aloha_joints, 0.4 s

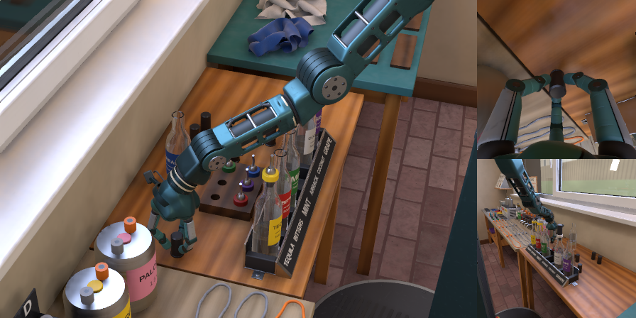R joints -48 35 34 -12 -30 -163, 439 384 36, 0 0 -100, -78 -63 0, 24, tips 0 -20 153, 19 11 153, -17 10 154. Torso joints 738. Base. Camera -208 1405 1174, 36 -71 -60, -88 -46 3
[-0.840, 0.609, 0.600, -0.206, -0.528, -2.838, 0.16, 0.000, -0.020, 0.153, 0.019, 0.011, 0.153, -0.017, 0.010, 0.154, 0.738, 0.000, 0.000, 0.000]

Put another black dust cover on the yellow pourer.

[-0.840, 0.607, 0.603, -0.206, -0.529, -2.838, 0.04, 0.000, 0.008, 0.135, -0.015, -0.009, 0.127, 0.017, -0.010, 0.126, 0.738, 0.000, 0.000, 0.000]
